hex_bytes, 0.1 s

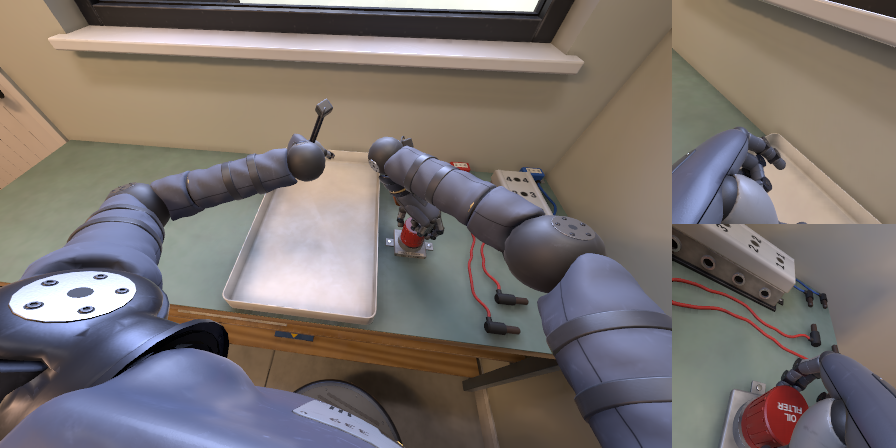R 202 503 391, 0 100 0, 89 0 -45, 56, tips 15 10 125, 24 81 126, 7 81 126, -10 40 66, -21 39 60. L -45 402 579, 46 62 64, 81 0 -59, 39, tips 15 -10 124, 15 -84 125, 6 -43 74, -10 -40 67, -22 -39 60. Base. Head 26 51. Camera 577, 0 78 63, 100 0 0

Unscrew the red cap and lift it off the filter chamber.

8088028018008016B27277FA80E80080183580180080080080080080080080080080080080080080080096B800800800800800800800800800800800800800800800800800800800800
